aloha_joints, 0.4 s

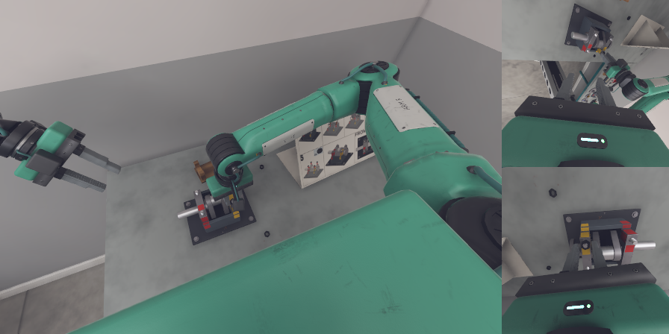R joints 81 33 -101 126 -106 82 -90, 402 -82 135, 1 0 -100, -9 100 0, 25. L joints 87 59 -83 116 -57 75 62, 461 170 314, -27 -56 -78, 23 -82 52, 44. Torso joints 782. Base. Head -22 54. Camera 123 -26 683, 54 -22 -81, -37 -93 0
[1.512, 1.034, -1.454, 2.022, -0.986, 1.300, 1.077, 0.40, 1.411, 0.568, -1.766, 2.203, -1.858, 1.428, -1.567, 0.23, 0.782, 0.000, 0.000, 0.000, -0.384, 0.942]

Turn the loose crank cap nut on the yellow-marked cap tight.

[1.511, 1.034, -1.454, 2.022, -0.987, 1.300, 1.077, 0.40, 1.465, 0.551, -1.845, 2.193, -1.850, 1.364, -2.317, 0.23, 0.782, 0.000, 0.000, 0.000, -0.385, 0.942]
